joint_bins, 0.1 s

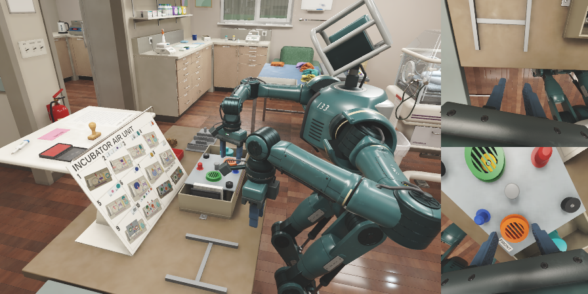R joints 90 16 -87 98 91 -93 25, 414 -6 103, -1 -1 -100, 83 -56 0, 64. L joints 112 89 -99 122 -82 101 -166, 328 390 154, -1 -1 -100, -34 -94 1, 33. Torso joints 372. Base. Camera 377 952 630, 7 -89 -45, -100 -9 2

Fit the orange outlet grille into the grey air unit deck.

133 129 135 135 129 128 152 147 128 128 128 128 128 128 128 77 128 128 128 128
